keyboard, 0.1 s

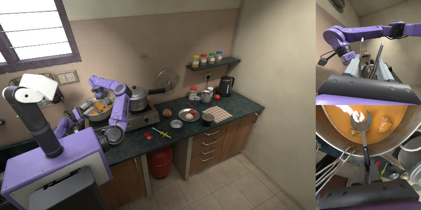R -447 657 1029, 24 97 -9, 36 0 93, 14. L -509 582 903, 81 -40 43, 57 37 -73, 49. Base. Camera 974, -3 55 83, 100 5 0

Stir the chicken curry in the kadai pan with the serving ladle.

R> a11 f5 w2 i1 q2 j2 x14 L> x10
